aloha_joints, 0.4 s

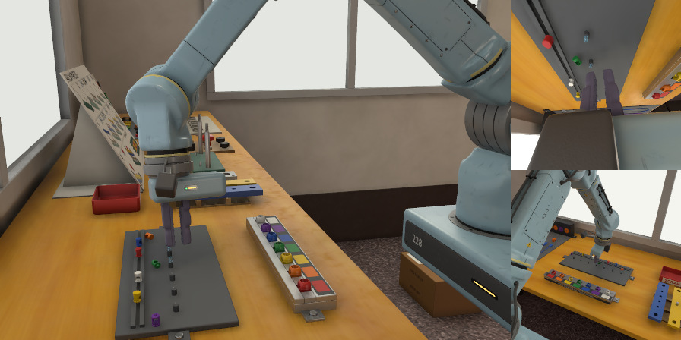R joints -4 44 -10 97 10 51 47, 598 4 53, -2 16 -99, -99 -14 0, 11. Torso joints 450. Base. Camera 626 693 321, -20 -95 -24, -98 21 -1
[-0.067, 0.769, -0.174, 1.691, 0.173, 0.891, 0.829, 0.15, 0.450, 0.000, 0.000, 0.000]

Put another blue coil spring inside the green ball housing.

[-0.063, 0.799, -0.176, 1.651, 0.172, 0.902, 0.832, 0.15, 0.450, 0.000, 0.000, 0.000]
